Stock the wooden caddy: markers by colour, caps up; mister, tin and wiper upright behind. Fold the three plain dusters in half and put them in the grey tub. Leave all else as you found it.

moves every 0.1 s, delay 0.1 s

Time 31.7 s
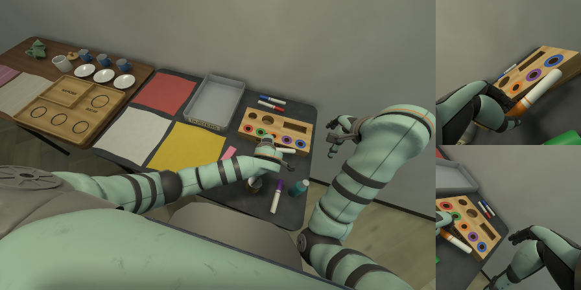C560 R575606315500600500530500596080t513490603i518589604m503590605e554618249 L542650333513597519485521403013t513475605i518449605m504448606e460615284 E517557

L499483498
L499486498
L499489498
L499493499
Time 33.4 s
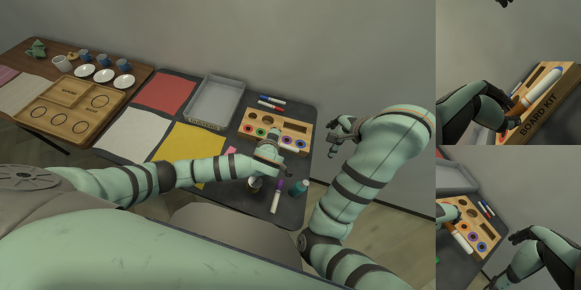C560 R575606315500600500530500596080t513490603i518589604m503590605e554618249 L543638335509591540461540417013t513475605i518449605m504448606e456613291 E517557

L501494502511511505500
L502494502511510504500
L501493501511510504500
L501493501510510505500
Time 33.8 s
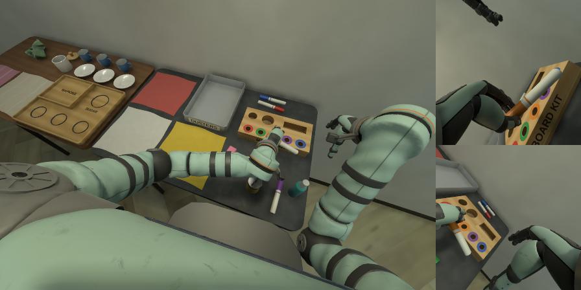C560 R575606315500600500530500596080t513490603i518589604m503590605e554618249 L545635336510584554446550433013t513474605i518449605m504448606e452609298 E517557

L501493502510511505500m500507497
L501493502511511505500
L501494501511510505500
L501493501511510505500
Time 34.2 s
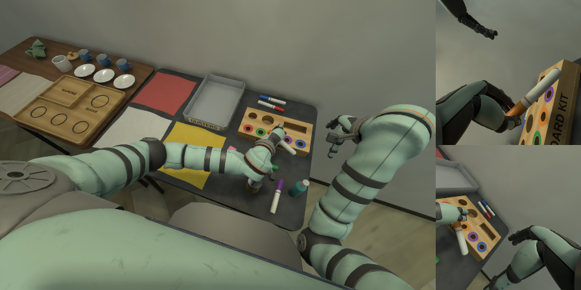C560 R575606315500600500530500596080t513490603i518589604m503590605e554618249 L545632337513574565432555451013t513475605i518449605m504449606e449605304 E517557

L501493502511510505500e496484517
L501494502511510505500
L501494502511511505500
L501493502511511505500
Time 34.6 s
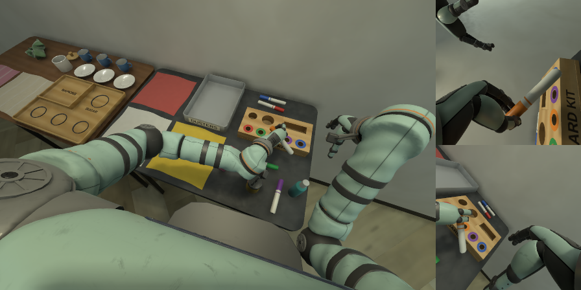C560 R575606315500600500530500596080t513490603i518589604m503590605e554618249 L546630339519563575422556472013t513475605i518449605m504449606e447599310 E517557

L501493502511510505500
L501493502511510505500
L501493502510511505500
L501493502511511505500
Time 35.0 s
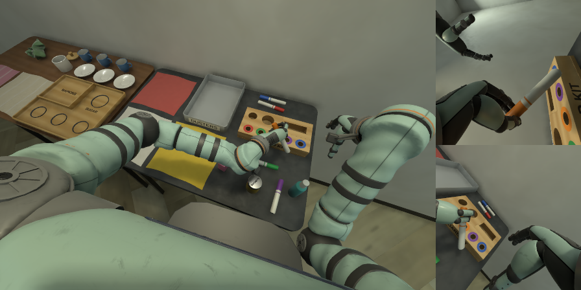C560 R575606315500600500530500596080t513490603i518589604m503590605e554618249 L547627340526553581415553492013t513475605i518449605m504449606e446593316 E517557

L501494503511510505500
L501494503511510505500
L501493502511511505500e500481511
L501493502511511505500e501480511
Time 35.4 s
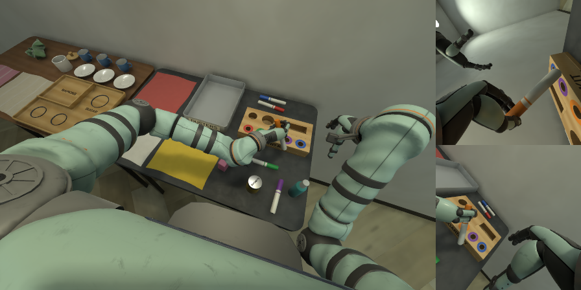C560 R575606315500600500530500596080t513490603i518589604m503590605e554618249 L548625341535542584412545514013t513475605i518449605m504449606e445586320 E517557

L501493503511510505500e501482509
L501494503511510505500e501483508
L501493503510510505500
L501493503510510505500
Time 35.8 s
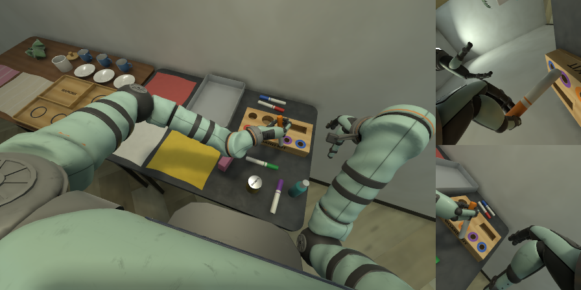C560 R575606315500600500530500596080t513490603i518589604m503590605e554618249 L549622343547529583413532538013t513475605i518449605m504449606e445578324 E517557

L501493503511511505500
L500493503511511505500t500485495i500508498
L500493502510510505500
L501493502510509504500
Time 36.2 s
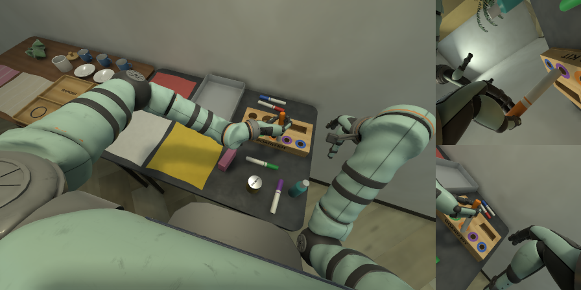C560 R575606315500600500530500596080t513490603i518589604m503590605e554618249 L550619344559519579419518556013t513474605i518448605m504449606e445571327 E517557

L501494503509508504500
L501495502508507504500
L501497502507507503500
L501500502506506503500
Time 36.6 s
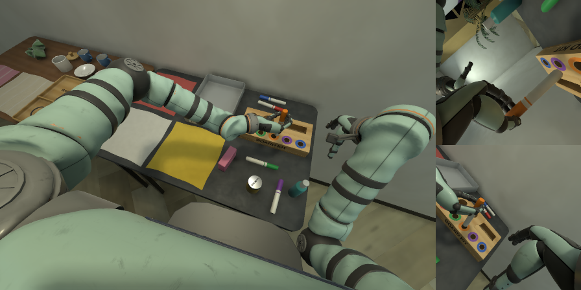C560 R575606315500600500530500596080t513490603i518589604m503590605e554618249 L551617345566513574425506566013t512474605i518449606m504449606e446565329 E517557

L501505502504504502500
L501510502502502501500e508503499
L500510500e507505498
L500507499e504505498
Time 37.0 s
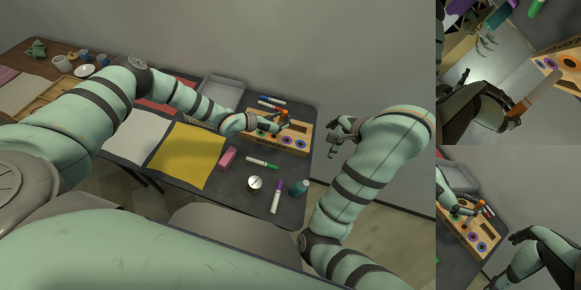C560 R575606315500600500530500596080t513490603i518589604m503590605e554618249 L551619347572510569431498572013t512474605i518449606m504449606e449564329 E517557

L500503500
hold
hold
L500502498
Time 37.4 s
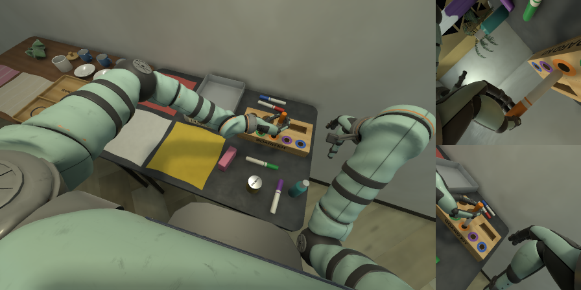C560 R575606315500600500530500596080t513490603i518589604m503590605e554618249 L551622347572510569431498572013t512474605i518449606m504449606e450566329 E517557

L500506497501500500500
L500508498
L500509499
L500510499
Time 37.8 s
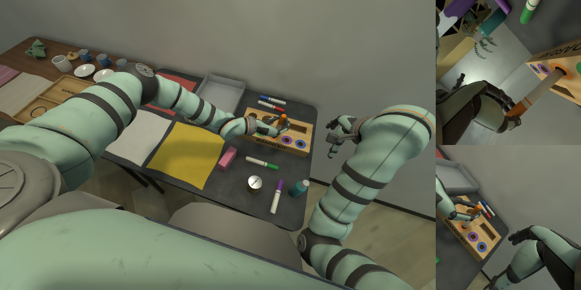C560 R575606315500600500530500596080t513490603i518589604m503590605e554618249 L552624347572510569431497572013t512474605i518449606m504449606e450568328 E517557

L500510498
L499510499
L499510499
L499508498
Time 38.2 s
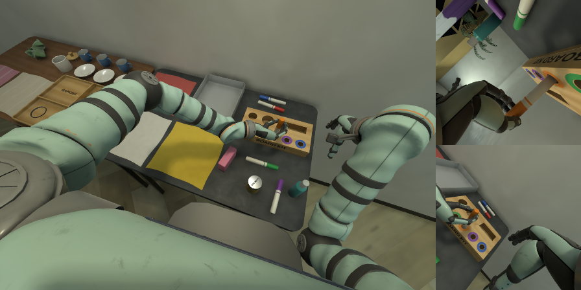C560 R575606315500600500530500596080t513490603i518589604m503590605e554618249 L552630347572510569431497572013t512474605i518449606m504449606e452572326 E517557

L500506499
L500503499
hold
hold
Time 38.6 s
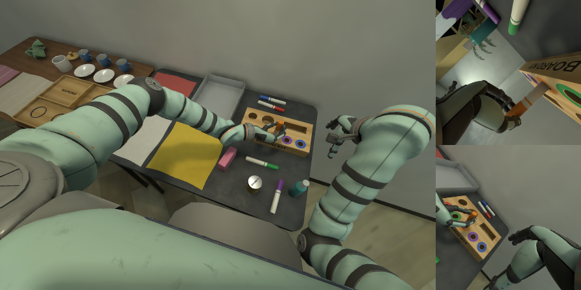C560 R575606315500600500530500596080t513490603i518589604m503590605e554618249 L552633347572510569431497572013t512474605i518449606m504449606e453575325 E517557

hold
Lt501492498i500504499m500504498
Lt499500500i500501500m500501500
Lt500501500i500499500m500499500
Lt500501500i500498500m500498500
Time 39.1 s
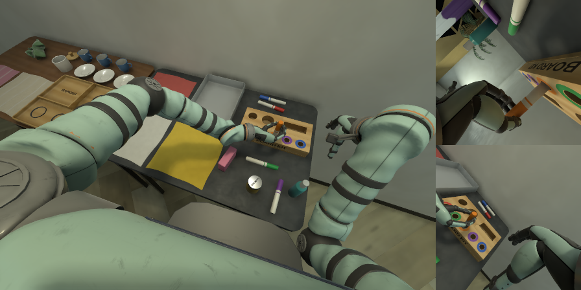C560 R575606315500600500530500596080t513490603i518589604m503590605e554618249 L552633347572510569431497572015t512476605i518448606m503448606e453574325 E517557

Lt500501500i500497500m500497500
Lt500502500i500497500m500497500
Lt500507499i500492499m500492499
Lt500508499i500492499m500492499
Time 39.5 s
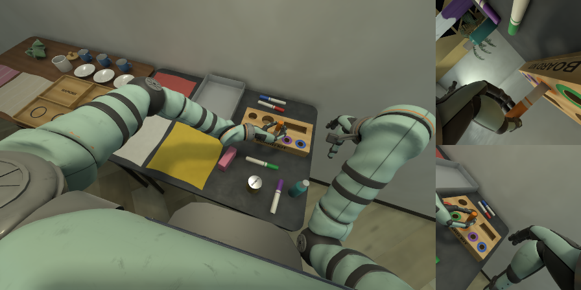C560 R575606315500600500530500596080t513490603i518589604m503590605e554618249 L552633347572510569431497572020t512478605i518445606m503445606e453574325 E517557

Lt500506500i499494500
hold
hold
Lt501500500
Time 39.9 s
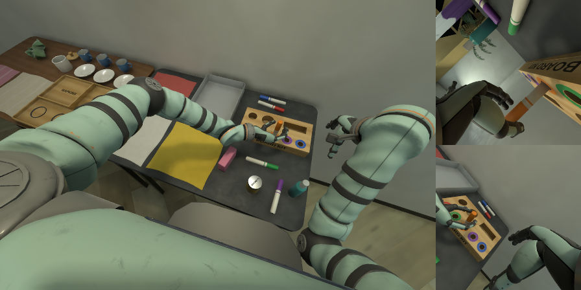C560 R575606315500600500530500596080t513490603i518589604m503590605e554618249 L552633347572510569431497572034t512485605i518438606m503437605e453574325 E517557

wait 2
R500499501t500505501i500495501m500494500 L497493497t500496499i500503499
R500499504t500511501i500489501m500489500e510500502 L494486494t500492499i500505499m500502500
R499499506500501500500t500511501i500487501m500488500e514500502 L491480491t500498500i500502500m500501500
R500499506t500512500i500489500m500488500e513499501 L488476489499500500500t500495499i500504499m500502499
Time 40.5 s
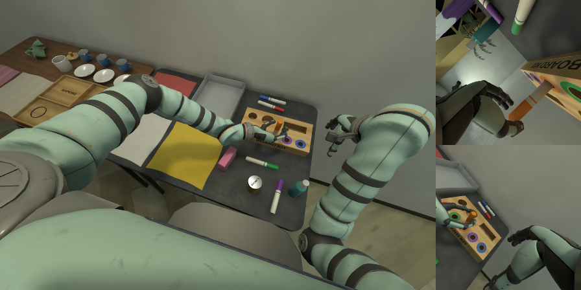C560 R575606316500600500530500596080t513492604i518586605m503587605e555618249 L551632346572510569431497572032t513483604i517439605m503437605e451573326 E517557

R500499507t500511500i500489500m500488500e513498502 L486474492496497499500t500503500i500498500m500501500
R499499508501501501500t500512500i500489500m500488500e514498502 L485476497493494497500e480487504
R500500509t500512500i500489500m500488500e514498503 L486484503490492496500
R500499511501501501500t500504500i500498500m500499500e515497504 L489491509489491496500
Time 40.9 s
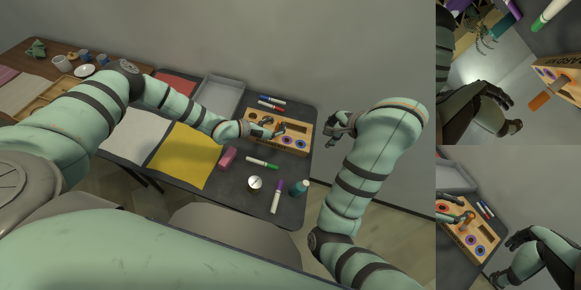C560 R575606320499600500531500595048t513508605i518569606m503569605e561617250 L544621343568513572427503569028t513481604i517440605m503439605e442566329 E517557

R500500512t501515498i500492499m500496499e518496504 L491496512488490497500
R500500513501501501500t500501500i500497500m500497500e522494504 L491497512488490497500
R500499514501501501500i500498500m500498500e523493505 L491496511488490496500
R500500515501501501500t500510498i500491498m500495499e523491506 L491495511488489496500
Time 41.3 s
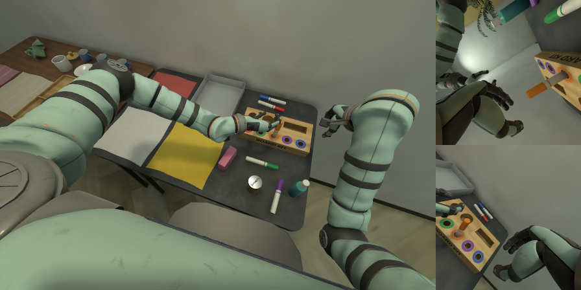C560 R575607325498600501533500595029t513520604i518561605m503563605e568615252 L540619348558524578418518555030t513482604i517439605m503439605e436567328 E517557

R500500516501502501500t499500500i500499500m500498500e523490507 L490496512488489497500
R500500516t500499500i500501500m500499500e521489508 L491496512488490497500
R500500517501501501500t500495501e514490509 L491496512488490496500
R500500518501502501500e507491510 L490496512488490496500
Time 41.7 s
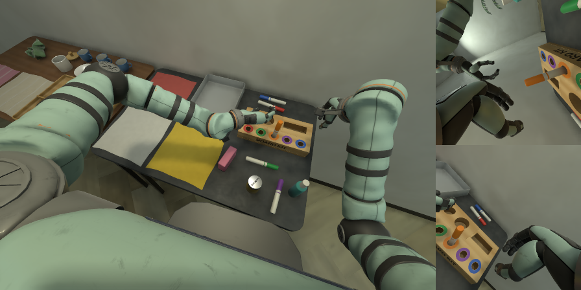C560 R575607332498600501535500594024t513522604i518557605m504560605e578611255 L536618353548535580413530539030t513482604i517439605m503439605e433567328 E517557

R500500517501502501500 L490496512488490497500
R500499517501501501500 L490496512488490497500
R500500517501501501500 L491495512488489497500
R500500517501502501500 L491495512487489497500
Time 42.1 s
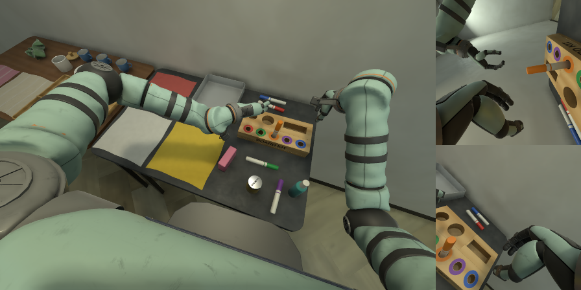C560 R575608341496600501537500593030t513518605i518560605m503561605e580607260 L531618360537550579410541516030t513482604i517439605m503439605e430567327 E517557

R500500517501502501500 L491495512488490496500
R500500517 L490496512488490496500
R500499516501501501500 L490496513488490497500
R500499516501502501500 L491496513488490497500e500490503
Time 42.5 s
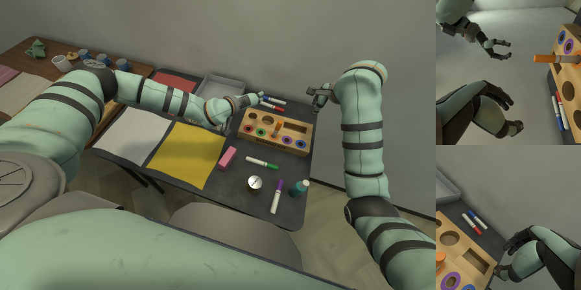C560 R575609350495600502539500592030t513518605i518560605m503561605e580603265 L526617365528563573412547493030t513482604i517439605m503439605e427565327 E517557

R500500515 L491495513488490497500
R500500514501501500500 L490496513488489497500
R500499514501502501500 L490495512488489497500
R500499513 L490495512487490497500
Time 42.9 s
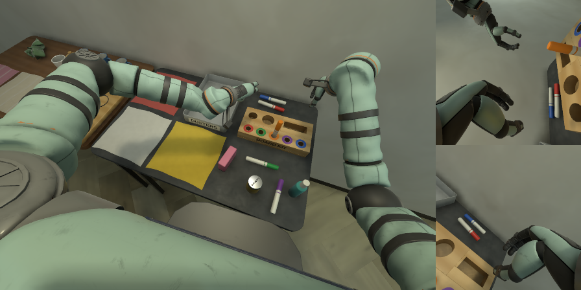C560 R575609357494600502541500591030t513518605i518560605m503561605e579600269 L522616371520575563417547470030t513482604i517439605m503439605e427561328 E517557

R500500512501501500500 L490496513487490497500
R500500511501501500500 L490496513488490497500
R500499511501501501500 L490496513488490497500
R500499510501501501500 L490495513488490497500
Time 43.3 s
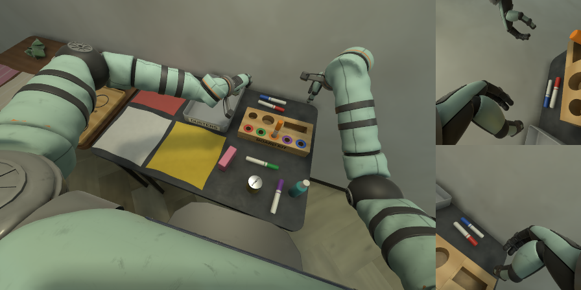C560 R575610363493600503543500590030t513518605i518560605m503561605e579596273 L517615377515585550426543449030t513482604i517439605m503439605e426557329 E517557

R500499510 L491496513488490497500
R500499509501501500500 L490496513488490497500
R500499508 L490497513488490497500e506485502
R500499507501501501500 L490496513488490497500
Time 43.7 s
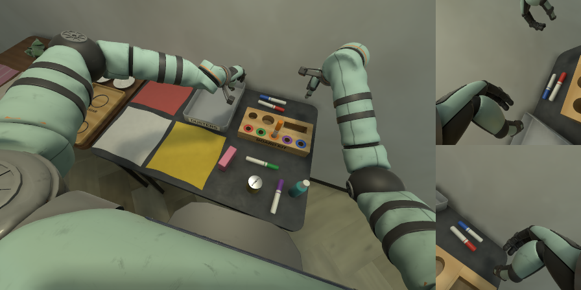C560 R575610367492600504544500590030t513518605i518560605m503561605e578593276 L513614382513592537435536433030t513482604i517439605m503439605e427552329 E517557

R500499507 L491496511489490498500
R500499506 L492497510490491498500
R500499505500501500500 L493496509491493498500
R500499505 L494496508493494498500
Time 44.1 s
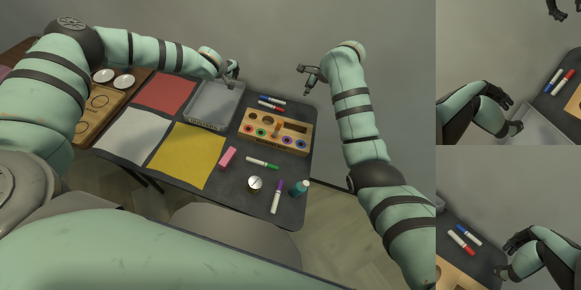C560 R575611372491600505545500589030t513518605i518560605m503561605e578590278 L509614388513597522448526418030t513482604i517439605m503439605e430547330 E517557

R500498504 L495497506494495498500
R500499503 L495498505494495499500
R500499503 L496498504495496499500
R501498502501501501500 L497497503497497499500
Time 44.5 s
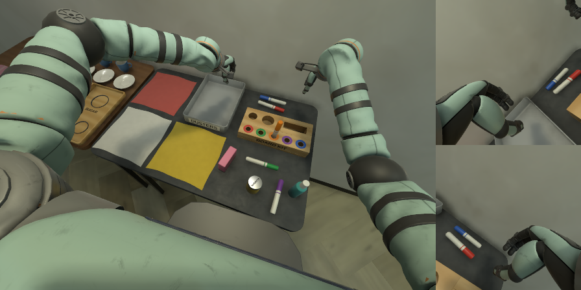C560 R575611374491600504546500589030t513518605i518560605m503561605e577588280 L506614392515598511457517411030t513482604i517439605m503439605e431544330 E517557

R500498501
R500498499500500500500 L499498499500499500500
hold
hold
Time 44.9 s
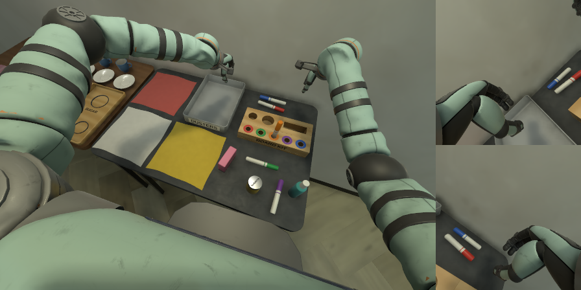C560 R575611375490599505546500589030t513518605i518560605m503561605e577587281 L505613393515598509460514409030t513482604i517439605m503439605e432544330 E517557

hold
hold
R500498498
R500497497 L501499497
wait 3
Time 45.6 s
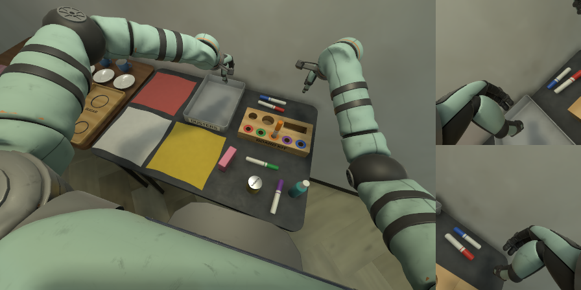C560 R575611375491599505546500589030t513518605i518560605m503561605e577587280 L506614392515598509460514409030t513482604i517439605m503439605e432544330 E517557

R500498499e508495501
Re519487501
Re525481501
Re526476501
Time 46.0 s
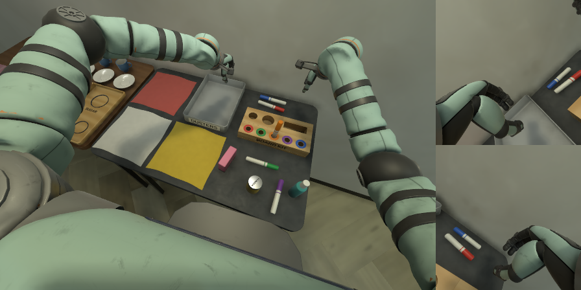C560 R575611375491599505546500589030t513518605i518560605m503561605e581585280 L506613392515598509460514409030t513482604i517439605m503439605e432544330 E517557

Re524473502
Re521471503
Re517469504
Re513467505
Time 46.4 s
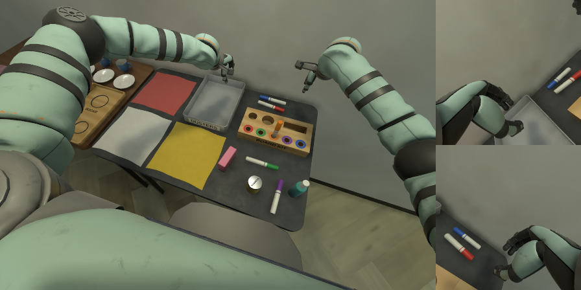C560 R575611375491599505546500589030t513518605i518560605m503561605e592574281 L505614392515598509460514409030t513482604i517439605m503439605e431544330 E517557

Re509466505
Re505467506
Re502467506
Re498467507
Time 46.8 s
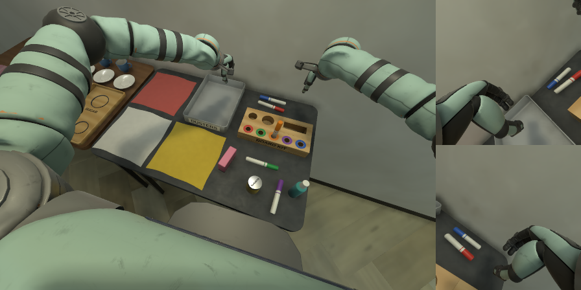C560 R575611375491599505546500589030t513518605i518560605m503561605e597560283 L505614392515598509460514409030t513482604i517439605m503439605e431544330 E517557

Re495471506
hold
R500498498
hold
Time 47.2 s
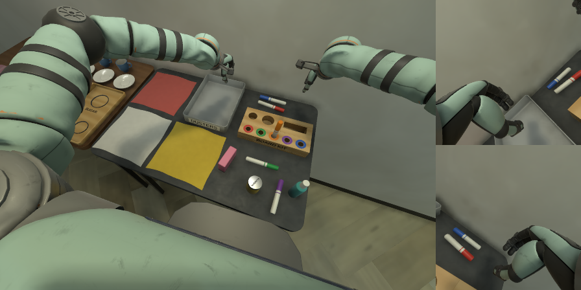C560 R575611375491599505546500589030t513518605i518560605m503561605e596548284 L505613392515598509460514409030t513482604i517439605m503439605e432544330 E517557

hold
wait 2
L499498499
R499497499e500503502 L499497499e502500501
Re502504502 Le501502502
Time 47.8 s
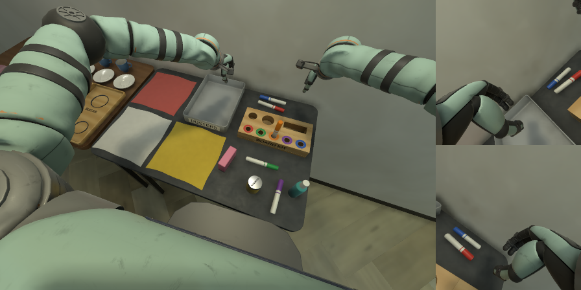C560 R575611375491599505546500589030t513518605i518560605m503561605e596548284 L505613392515598509460514409030t513482604i517439605m503439605e431544330 E517557

R500498498e503506501 Le500505502
Re503506501 Le499505502
Re503507502 Le498505502
Re504509502 L500498497e498508503
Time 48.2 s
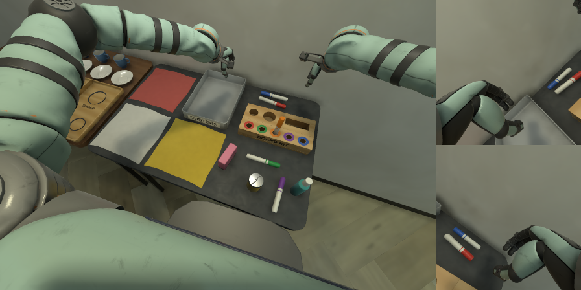C561 R575606373491599505546500589030t513518605i518560605m503561605e597545283 L505608391515598509460515409030t513482604i517439605m503439605e430540329 E517557

R500496499e505509502 Le497508503
Re505510502 Le497508503
Re505511502 Le497509503
Re504510503 Le498509503
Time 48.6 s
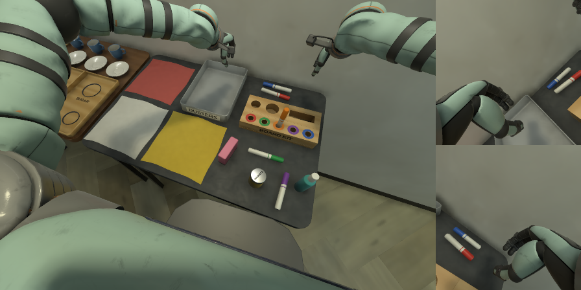C562 R574596370491599505546500589030t513518605i518560605m503561605e599539280 L504599387515598509461515409030t513482604i517439605m503439605e427533327 E517557

Re504510503 Le498510503
Re504511503 Le498510503
Re504511503 Le498510503
Re504511503 Le498511503
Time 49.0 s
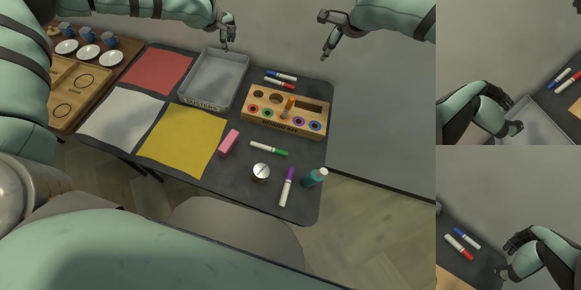C564 R572586366491599505546500589030t513518605i518560605m503561605e601533277 L502589383515598509461515409030t513482604i517439605m503439605e423527324 E517557

Re504512504 Le498512503
R500499499e504513504 Le498513504
Re503511504 L500499499e499512503
Le500510503
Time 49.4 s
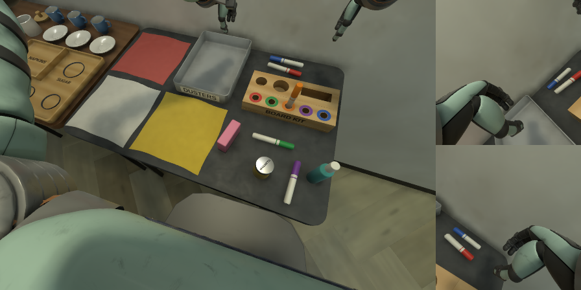C566 R571575361491599505546500589030t513518605i518560605m503561605e602527273 L501578378515598509461514409030t513482604i517439605m503439605e419521320 E517557

R499498498e501508503 Le501508503
Re501509503
R500501498 L500501498
hold
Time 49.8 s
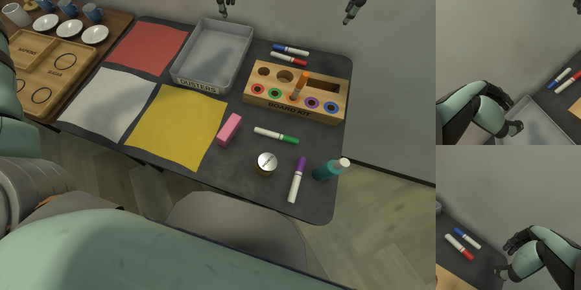C568 R569568358491599505546500589030t513518605i518560605m503561605e602523270 L499571375515598509461515409030t513482604i517439605m503439605e417518317 E517557

hold
hold
hold
hold
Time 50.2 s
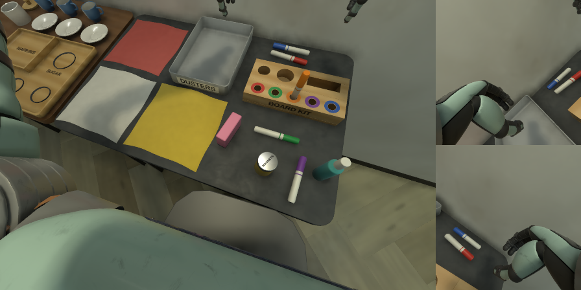C568 R569568358491599505546500589030t513518605i518560605m503561605e602523270 L499571375515598509461515409030t513482604i517439605m503439605e417518317 E517557

R499506502
R497512506
R495518509
R494522512
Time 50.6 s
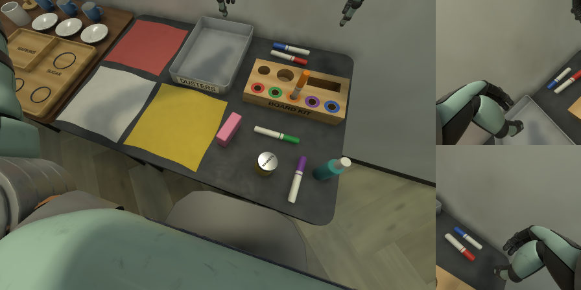C568 R568572360490599504546500589030t513518605i518560605m503561605e601525271 L499571375515598509461514409030t513482604i517439605m503439605e417518317 E517557

R493528514
R492532516
R492535517
R491535517
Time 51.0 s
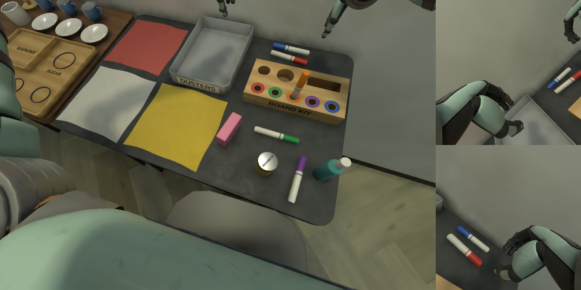C568 R565586367490599504546501589030t513518605i518560605m503561605e595533277 L499571375515598509461514409030t513482604i517439605m503439605e417518317 E517557

R492532515
R495530512
R497527507
R498524504
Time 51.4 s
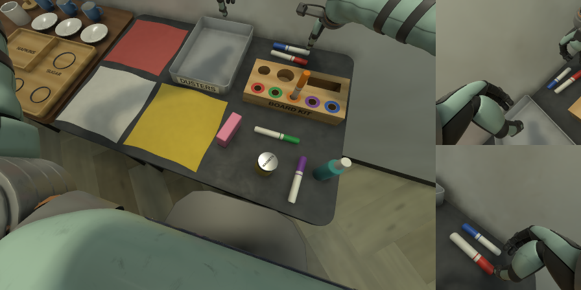C568 R563600374490599504546501589030t513518605i518560605m503561605e587543282 L499571375515598509461514409030t513482604i517439605m503439605e417518317 E517557

R500521502
R501517500
R500513499
R500509499
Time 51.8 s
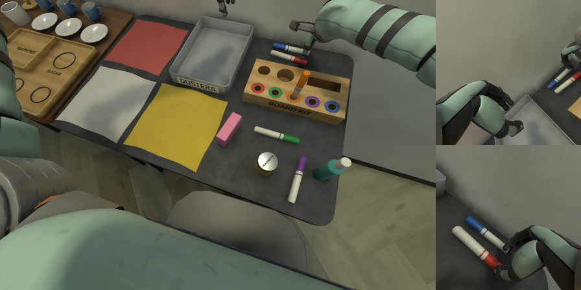C568 R562609375490599504546501589030t513518605i518560605m503561605e584549284 L499571375515598509461514409030t513482604i517439605m503439605e417518317 E517557

R500505499
hold
hold
hold
R500503498
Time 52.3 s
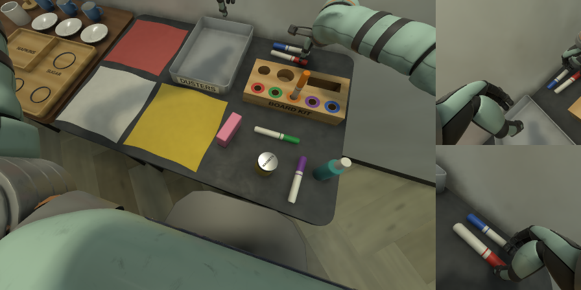C568 R562612375490599504546500589030t513518605i518560605m503561605e583551284 L499571375515598509461514409030t513482604i517439605m503439605e417518317 E517557

R500508498
R500509498
R500509498
R500507498e496504503
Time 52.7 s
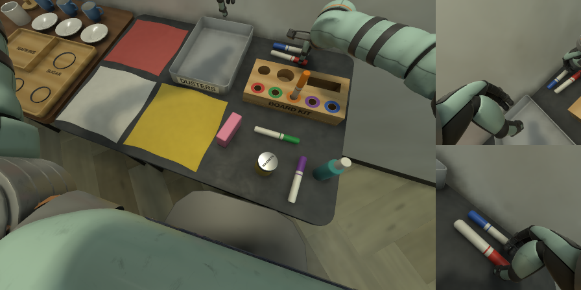C568 R563614375491599505546500589030t513518605i518560605m503561605e582553284 L499571375515598509461514409030t513482604i517439605m503439605e417518317 E517557

R500505498
hold
R500498498
hold
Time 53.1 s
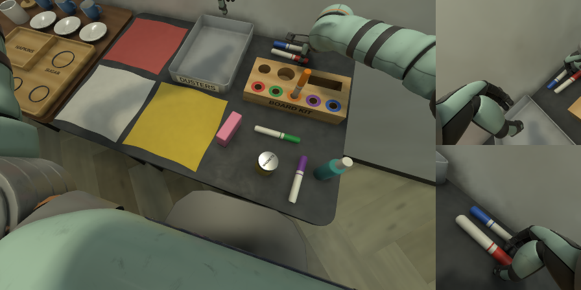C568 R562617375491599505546500589030t513518605i518560605m503561605e582553284 L499570374515598509461514409030t513482604i517439605m503439605e417517316 E517557

hold
Rt500504500i500498500m500498500
Rt500506500i500495500m500496500
Rt500506500m500496500
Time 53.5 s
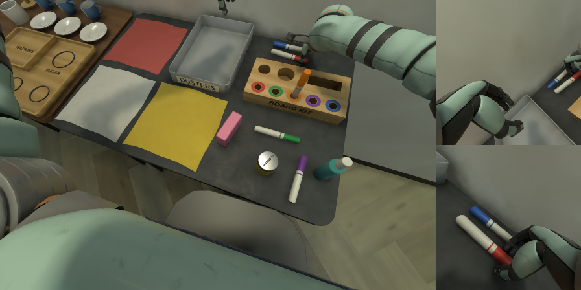C568 R562617375491599505546500589030t513518605i518560605m503561605e582553284 L499570374515598509461514409030t513482604i517439605m503439605e417517316 E517557

Rt500505500i500495500m500496500
Rt500504500i500495500m500495500
Rt500504500i500495500
Rt500499500i500500499m500495500
